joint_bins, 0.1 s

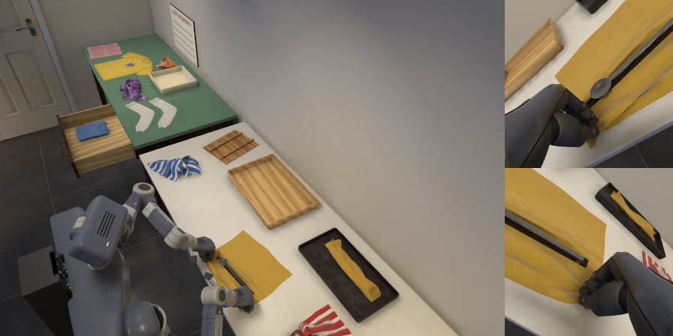R joints 54 45 -89 122 19 -89 50, 432 -131 816, 2 0 -100, 100 6 2, 0, tips 15 39 125, 21 50 126, 4 48 126, -12 47 122, -28 49 109. L joints 50 72 -104 126 31 -83 81, 405 127 816, -1 0 -100, -100 0 1, 0, tips 15 -39 125, 22 -52 126, 4 -50 126, -13 -47 122, -27 -49 109. Torso joints 485. Base. Camera 108 -763 2159, 38 65 -66, 86 -50 0

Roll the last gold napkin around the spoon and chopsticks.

122 131 134 126 133 123 128 0 128 128 128 128 128 128 128 128 128 128 128 128 128 128 128 128 129 133 127 135 127 126 0 128 128 128 128 128 128 128 128 128 128 128 128 128 128 128 128 128 128 128
